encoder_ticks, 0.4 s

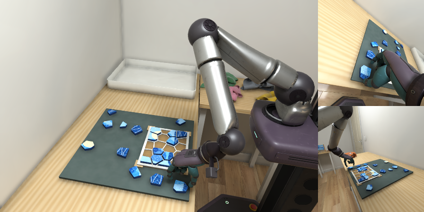R joints 4 66 57 127 61 -78 -39, 386 218 51, 2 0 -100, 98 -20 2, 36, tips 15 12 124, 15 82 126, 6 43 74, -10 40 66, -21 39 59. Torso joints 722. Base. Camera 401 736 659, 12 -84 -53, -98 -18 5
2088,2801,2700,3487,2747,1165,1604,36,15,12,124,15,82,126,6,43,74,-10,40,66,-21,39,59,722,0,0,2048

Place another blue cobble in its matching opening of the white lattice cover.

2074,2810,2700,3478,2761,1154,1614,37,15,12,125,15,83,126,6,43,74,-10,40,66,-21,39,60,723,0,0,2048
